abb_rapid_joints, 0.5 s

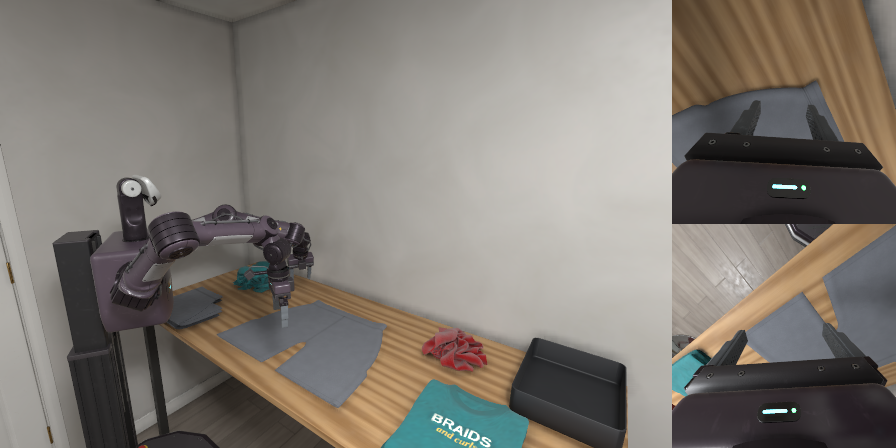R joints -30 139 37 105 -73 38 139, 469 -280 241, 0 0 -100, 0 100 0, 110. L joints 112 -6 -147 44 -75 43 38, 656 172 162, 5 28 -96, 100 -7 3, 66. Torso joints 668. Base. Camera 280 -1271 779, 35 91 -24, 93 -36 0
T_ROB_R: MoveAbsJ [-29.9,138.9,37.2,105.4,-73.3,37.8,139.4], vmax, fine, tool0;
T_ROB_R: g_MoveTo 110.0;
T_ROB_L: MoveAbsJ [112.3,-5.8,-147.0,43.6,-75.2,43.5,37.8], vmax, fine, tool0;
T_ROB_L: g_MoveTo 66.0;
Set_torso [667.9];
Set_base [0.0,0.0,0.0];

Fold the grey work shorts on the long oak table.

T_ROB_R: MoveAbsJ [-30.0,138.9,37.2,105.3,-73.3,37.9,139.4], vmax, fine, tool0;
T_ROB_L: MoveAbsJ [108.8,-3.9,-143.4,42.5,-69.6,31.6,21.2], vmax, fine, tool0;
T_ROB_L: g_MoveTo 56.0;
Set_base [0.1,-0.2,0.0];
